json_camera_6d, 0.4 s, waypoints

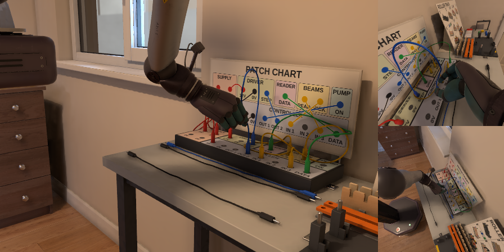R 123 -11 898, 49 57 66, 71 17 -68, 6, tips 15 32 124, 16 63 125, 7 43 68, -10 40 61, -22 40 56. Base. Camera 332, 1 -97 -25
{"arm": {"position": [0.123, -0.011, 0.898], "rotation": [0.499, -0.805, 0.320, 0.713, 0.171, -0.680], "gripper": 0.006, "thumb": [0.015, 0.032, 0.124], "index": [0.016, 0.063, 0.125], "middle": [0.007, 0.043, 0.068], "ring": [-0.010, 0.040, 0.061], "little": [-0.022, 0.040, 0.056]}, "base": [0.000, 0.000, 0.000]}

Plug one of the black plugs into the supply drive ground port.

{"arm": {"position": [0.080, -0.054, 0.933], "rotation": [0.176, -0.883, 0.436, 0.947, 0.032, -0.318], "gripper": 0.006, "thumb": [0.015, 0.032, 0.124], "index": [0.015, 0.062, 0.125], "middle": [0.007, 0.043, 0.073], "ring": [-0.010, 0.040, 0.065], "little": [-0.022, 0.040, 0.058]}, "base": [0.000, 0.000, 0.000]}
